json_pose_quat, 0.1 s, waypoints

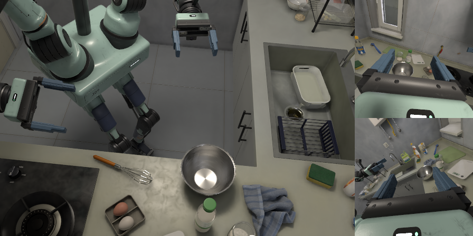R 249 -331 375, 78 60 -18, 52 -78 -33, 94. L 358 36 378, 72 -69 -10, -69 -72 2, 94. Camera 720 -506 985, -34 45 -82, 76 65 4
{"right": {"position": [0.249, -0.331, 0.375], "rotation": [0.306, -0.758, -0.117, -0.564], "gripper": 0.094}, "left": {"position": [0.358, 0.036, 0.378], "rotation": [0.257, 0.692, -0.268, 0.619], "gripper": 0.094}}

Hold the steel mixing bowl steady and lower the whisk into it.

{"right": {"position": [0.266, -0.306, 0.294], "rotation": [0.225, -0.861, -0.128, -0.437]}, "left": {"position": [0.430, 0.023, 0.314], "rotation": [0.241, 0.735, -0.285, 0.566]}}
